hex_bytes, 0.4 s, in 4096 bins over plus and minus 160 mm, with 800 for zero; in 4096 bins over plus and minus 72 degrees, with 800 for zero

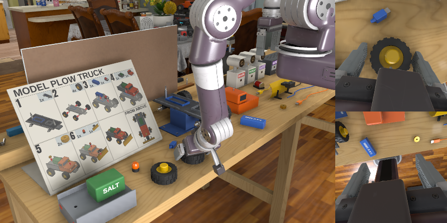R 378 261 1164, 0 100 0, 72 0 69, 94. L 70 508 830, -22 71 67, 95 0 30, 92. Base. Camera 1329, -1 40 91, 100 2 0

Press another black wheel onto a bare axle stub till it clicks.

80080080080080080000080080080080080080072A800800800
